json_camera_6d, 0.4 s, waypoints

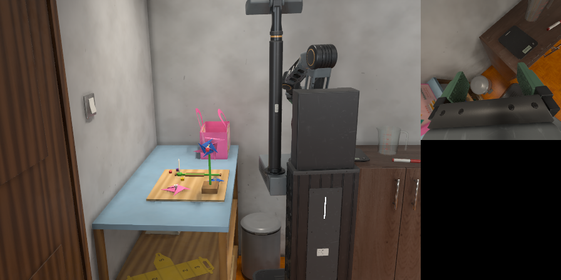R 472 -201 2009, 52 44 74, 76 15 -63, 94. Base. Camera 700, -3 -96 -27
{"arm": {"position": [0.472, -0.201, 2.009], "rotation": [0.388, -0.885, 0.258, 0.764, 0.152, -0.627], "gripper": 0.094}, "base": [0.000, 0.000, 0.000]}

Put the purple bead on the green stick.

{"arm": {"position": [0.378, -0.194, 2.048], "rotation": [0.121, -0.901, 0.416, 0.968, 0.015, -0.249], "gripper": 0.087}, "base": [0.000, 0.000, 0.001]}
